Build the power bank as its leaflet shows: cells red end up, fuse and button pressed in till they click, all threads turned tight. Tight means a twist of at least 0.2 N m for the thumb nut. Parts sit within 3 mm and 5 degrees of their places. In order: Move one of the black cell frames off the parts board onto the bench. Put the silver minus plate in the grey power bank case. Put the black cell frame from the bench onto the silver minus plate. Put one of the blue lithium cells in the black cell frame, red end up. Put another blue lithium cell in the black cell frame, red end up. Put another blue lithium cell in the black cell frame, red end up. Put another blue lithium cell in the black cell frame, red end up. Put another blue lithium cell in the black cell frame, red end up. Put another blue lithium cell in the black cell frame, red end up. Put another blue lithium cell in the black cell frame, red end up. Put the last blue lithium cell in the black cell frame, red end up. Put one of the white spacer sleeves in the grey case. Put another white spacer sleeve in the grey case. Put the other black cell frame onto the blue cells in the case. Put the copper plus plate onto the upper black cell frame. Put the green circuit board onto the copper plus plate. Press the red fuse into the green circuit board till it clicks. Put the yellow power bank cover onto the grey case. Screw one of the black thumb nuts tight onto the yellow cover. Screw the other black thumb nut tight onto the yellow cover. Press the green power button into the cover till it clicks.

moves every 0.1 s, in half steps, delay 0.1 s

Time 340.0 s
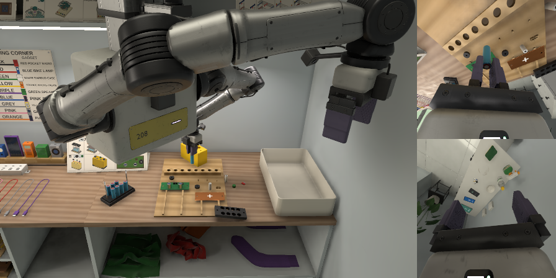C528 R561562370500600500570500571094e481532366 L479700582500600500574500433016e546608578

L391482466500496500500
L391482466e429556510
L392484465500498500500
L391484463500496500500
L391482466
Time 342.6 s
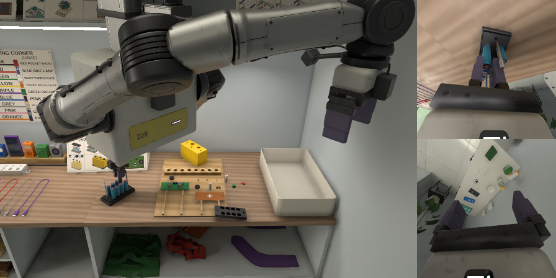C528 R561562370500600500570500571094e481532366 L400719557500600500579500439016e475643566

L501510502500498500500
L500510500
L500510500
L499510498
L500510500
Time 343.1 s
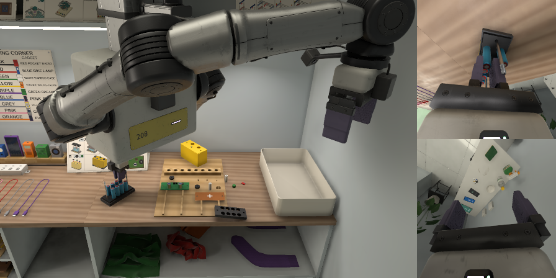C528 R561562370500600500570500571094e481532366 L400721557500600500579500439016e475644565

L500510500
L500508500
L500506500500500500510
L500504500500500500507
hold
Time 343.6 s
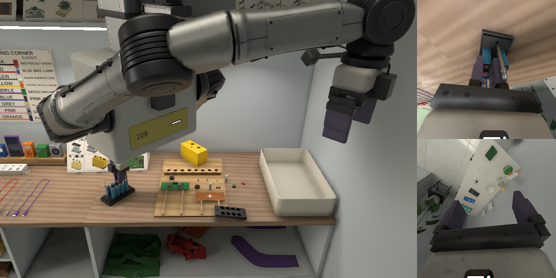C528 R561562370500600500570500571094e481532366 L400723557500600500579500439016e474644564

hold
hold
hold
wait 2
L500480500
L500456500
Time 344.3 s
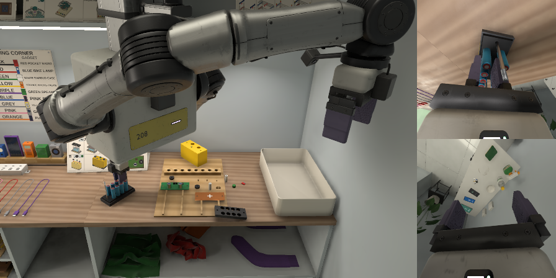C528 R561562370500600500570500571094e481532366 L400722556500600500579500439023e475644564

L499432503
L505420502499500498503
L528424502e539478532
L556442500500502500500
L586470501500504500500
